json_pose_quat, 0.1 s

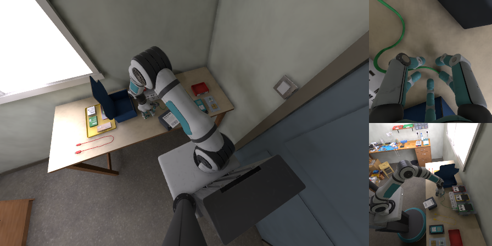R 587 170 874, 0 -10 -99, -5 99 -10, 45, tips 0 -32 147, 29 -10 146, 17 23 146, -18 25 146, -30 -9 147. Base. Camera 0 160 1693, 41 -21 -89, -44 -90 0
{"arm": {"position": [0.587, 0.170, 0.874], "rotation": [0.001, 0.023, -0.998, 0.051], "gripper": 0.045, "thumb": [0.000, -0.032, 0.147], "index": [0.029, -0.010, 0.146], "middle": [0.017, 0.023, 0.146], "ring": [-0.018, 0.025, 0.146], "little": [-0.030, -0.009, 0.147]}, "base": [0.000, 0.000, 0.000]}

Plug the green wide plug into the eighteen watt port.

{"arm": {"position": [0.587, 0.170, 0.873], "rotation": [0.002, 0.023, -0.998, 0.052], "gripper": 0.050, "thumb": [0.000, -0.031, 0.147], "index": [0.030, -0.010, 0.146], "middle": [0.020, 0.028, 0.148], "ring": [-0.019, 0.025, 0.146], "little": [-0.031, -0.010, 0.147]}}
